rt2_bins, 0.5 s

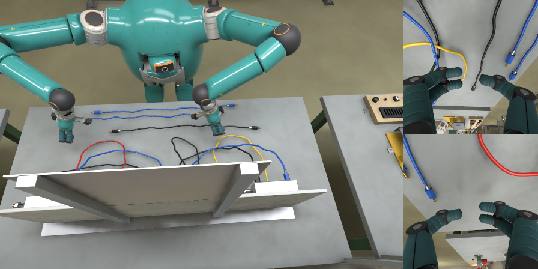R 397 -376 75, 1 -34 -94, 100 -1 1, 27, tips 0 -23 130, 12 22 131, -12 22 131. L 399 236 80, 0 34 -94, -100 1 0, 27, tips 0 23 129, 12 -21 131, -12 -21 131. Base. Camera 847 102 931, -43 6 -90, 7 100 3

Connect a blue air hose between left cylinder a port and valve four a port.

0 128 128 128 128 128 128 200 128 128 128 128 128 128 128 128 128 128 128 128 128 128 128 201 128 128 128 128 128 128 128 128 128 71 129 128
